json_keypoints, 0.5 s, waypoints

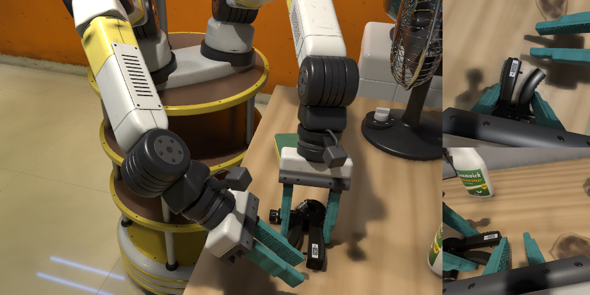R 865 -177 43, 51 60 -62, 79 -61 6, 30. L 798 -101 21, 20 -16 -97, -61 -79 0, 60. Camera 1170 -463 551, -72 38 -58, 46 89 1
{"right": {"points": [803.4, -248.7, 117.5, 845.0, -161.8, 41.8, 884.2, -192.1, 44.8]}, "left": {"points": [774.1, -82.0, 136.9, 774.2, -133.1, 21.1, 822.8, -69.5, 20.8]}}

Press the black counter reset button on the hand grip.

{"right": {"points": [819.1, -224.1, 100.2, 856.7, -136.6, 23.0, 895.7, -167.3, 23.2]}, "left": {"points": [774.1, -81.9, 136.7, 777.4, -129.0, 20.9, 820.1, -73.0, 20.7]}}
